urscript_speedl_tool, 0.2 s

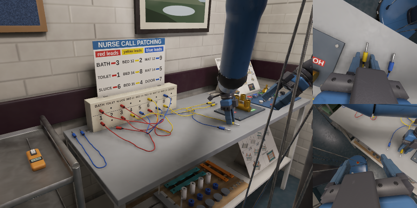R 444 277 789, -68 73 4, 5 0 100, 94. L 386 471 1026, 19 97 -14, -59 0 -81, 30. Base. Camera 1269, 0 35 94, 100 0 0

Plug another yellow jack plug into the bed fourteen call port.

speedl(in_tool([0.000, 0.000, 0.000, 0.00, 0.00, 0.00]), a=5) # right
rq_move(0) # right
speedl(in_tool([-0.001, 0.000, 0.010, 0.00, 0.00, 0.00]), a=5) # left
rq_move(255) # left
set_base([0.000, 0.000, 0.00])
